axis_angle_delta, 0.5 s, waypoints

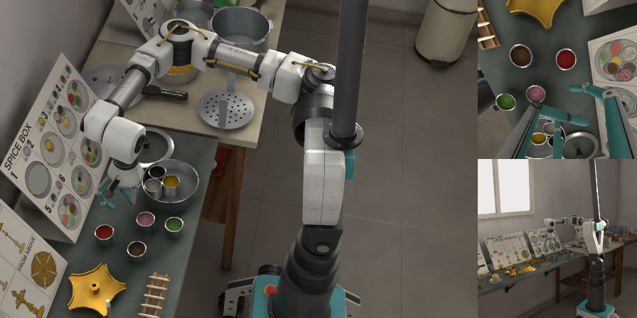R 516 15 71, 6 -7 -100, 66 -75 9, 70, tips 0 53 155, 31 18 200, -31 18 199. Camera 246 1029 1479, 0 -66 -76, -99 -9 8

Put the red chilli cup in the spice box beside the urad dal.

position: 3.5 7.5 -0.6; rotation: 0.49 0.33 -0.80 8.7; gripper: 7.0; thumb: 0.0 0.0 0.0; index: -0.1 0.0 0.0; middle: 0.0 0.0 0.0
